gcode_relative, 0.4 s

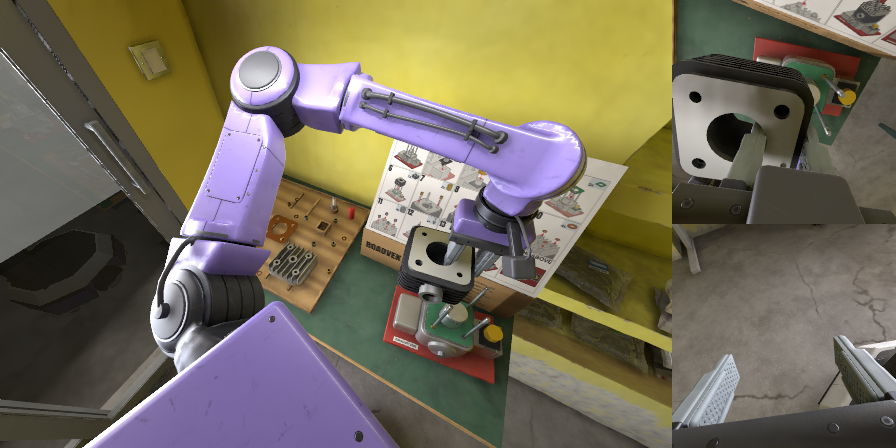R -100 -287 486, -82 0 -57, 0 100 0, 94. L 420 73 1113, 0 -1 -100, 44 -90 1, 35. Base. Head 48 50. Camera 104 55 1489, 43 48 -77, 74 -68 0

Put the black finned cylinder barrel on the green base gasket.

T2 G91 G1 X0.7 Y-2.3 Z-9.2 A0.2 B-0.2 C0.1 S0.4
